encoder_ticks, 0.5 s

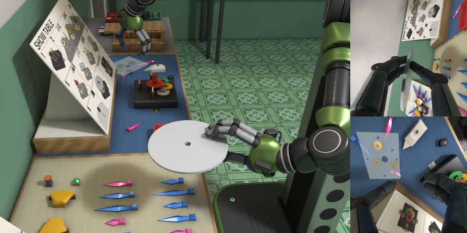R joints 3 8 76 -25 -56 -135, 557 -276 106, -4 3 -100, -78 62 5, 60, tips 0 -39 137, 12 38 139, -12 38 139. L joints 67 -13 77 61 -80 -115, 384 336 177, 88 -45 17, 15 -8 -98, 0, tips 0 9 144, 12 -7 146, -12 -6 145. Torso joints 825. Base. Camera 528 928 625, -9 -83 -56, -100 9 2
2076,2144,2917,1760,1410,512,60,0,-39,137,12,38,139,-12,38,139,2805,1898,2923,2745,1134,743,0,0,9,144,12,-7,146,-12,-6,145,825,0,0,2048

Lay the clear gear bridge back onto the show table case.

2164,2259,2649,1670,1573,613,60,0,-39,138,12,38,139,-12,38,139,2806,1898,2923,2746,1134,741,0,0,-16,130,12,18,131,-12,18,131,825,0,0,2048
